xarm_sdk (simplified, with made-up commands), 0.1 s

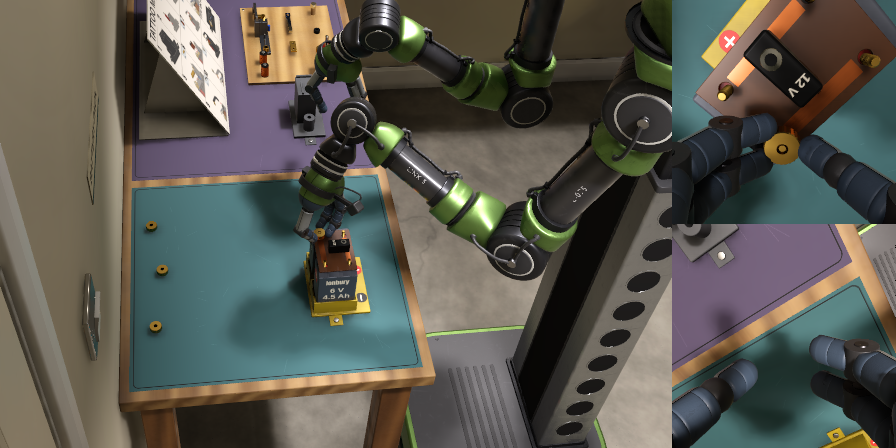R 422 -262 172, 0 0 -100, -90 44 0, 30, tips 0 -24 146, 12 23 147, -12 23 146. L 485 13 128, -1 0 -100, 78 63 -1, 13, tips 0 17 144, 12 -13 146, -12 -13 146. Base. Camera 677 1080 1365, -14 -65 -75, -99 14 6
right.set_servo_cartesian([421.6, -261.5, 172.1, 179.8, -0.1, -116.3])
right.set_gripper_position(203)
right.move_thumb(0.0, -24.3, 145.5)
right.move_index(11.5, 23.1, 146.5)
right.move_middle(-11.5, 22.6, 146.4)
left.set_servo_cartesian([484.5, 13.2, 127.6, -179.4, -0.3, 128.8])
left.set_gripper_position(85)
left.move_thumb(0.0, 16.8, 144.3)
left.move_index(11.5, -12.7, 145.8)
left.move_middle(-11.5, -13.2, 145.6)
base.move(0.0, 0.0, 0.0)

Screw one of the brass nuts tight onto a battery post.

right.set_servo_cartesian([422.0, -261.4, 172.0, 179.8, -0.1, -116.3])
right.set_gripper_position(205)
right.move_thumb(0.0, -24.5, 145.6)
right.move_index(11.5, 23.3, 147.0)
right.move_middle(-11.5, 23.0, 146.7)
left.set_servo_cartesian([485.6, 12.7, 127.9, -179.8, 0.1, 93.8])
left.set_gripper_position(0)
left.move_thumb(0.0, 5.5, 140.0)
left.move_index(11.5, -3.1, 142.0)
left.move_middle(-11.5, -4.1, 142.6)
base.move(0.1, 0.0, 0.0)
